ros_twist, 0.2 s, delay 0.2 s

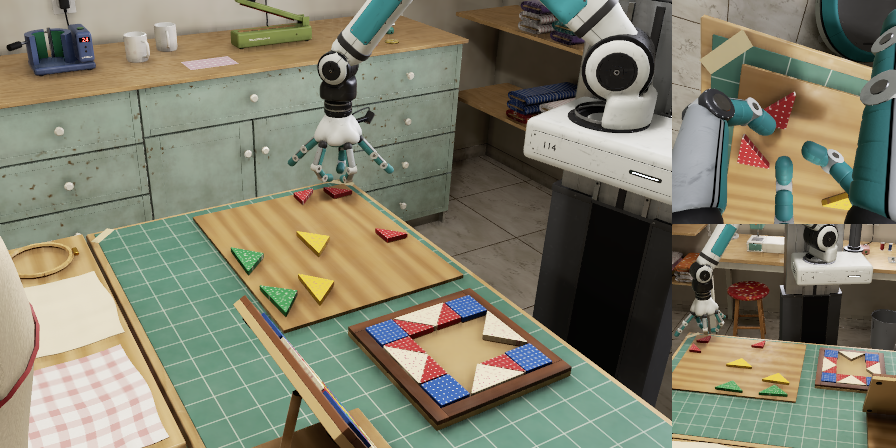R 285 -490 57, 0 1 -100, 80 60 1, 36, tips 0 -26 133, 111 -36 131, 15 21 133, -15 21 132, -113 -36 129. Base. Camera 1314 585 727, -61 -64 -47, -73 69 1

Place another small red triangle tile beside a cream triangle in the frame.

twist: {linear: {x: 0.000, y: 0.004, z: 0.000}, angular: {x: 0.00, y: 0.03, z: -0.02}}
gripper: {position: 0.036}
thumb: {thumb_x: 0.000, thumb_y: 0.000, thumb_z: 0.000}
index: {index_x: 0.000, index_y: 0.000, index_z: 0.000}
middle: {middle_x: 0.000, middle_y: 0.000, middle_z: 0.000}
ring: {ring_x: 0.000, ring_y: 0.000, ring_z: 0.000}
little: {little_x: 0.000, little_y: 0.000, little_z: 0.000}
cmd_vel: {linear: {x: 0.000, y: 0.000}, angular: {z: 0.00}}
